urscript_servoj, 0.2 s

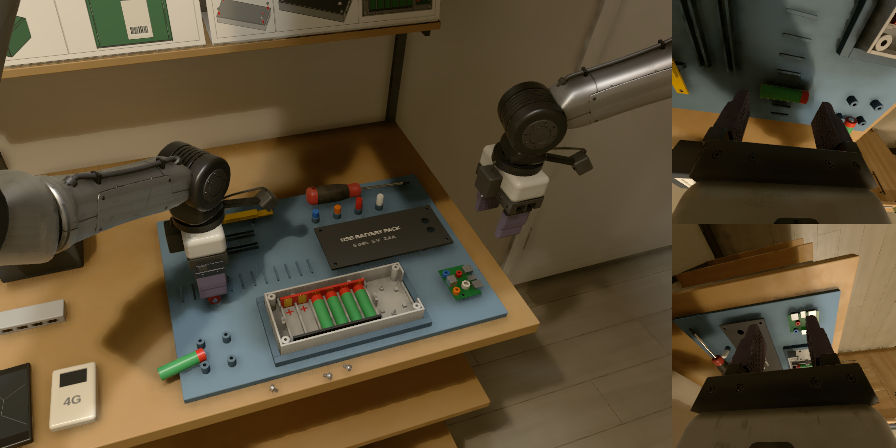R joints -31 51 -59 123 -7 -65 -16, -3 -237 123, 0 0 -100, -100 -1 0, 51. L joints -34 30 -38 110 -1 -66 138, 69 196 62, 0 0 -100, -100 -1 0, 78. Torso joints 608. Base. Camera -503 213 688, 67 -25 -69, -31 -95 4
servoj([-0.5457, 0.8949, -1.0330, 2.1425, -0.1176, -1.1417, -0.2857]) # right
rq_move(118) # right
servoj([-0.5852, 0.5309, -0.6676, 1.9240, -0.0129, -1.1528, 2.4091]) # left
rq_move(44) # left
set_torso([0.608])
set_base([0.000, 0.000, 0.0000])

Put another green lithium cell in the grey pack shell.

servoj([-0.5459, 0.8959, -1.0327, 2.1431, -0.1174, -1.1415, -0.2854]) # right
servoj([-0.5788, 0.5196, -0.6693, 1.8939, -0.0161, -1.1337, 2.4059]) # left
rq_move(52) # left
set_base([0.000, 0.000, 0.0002])
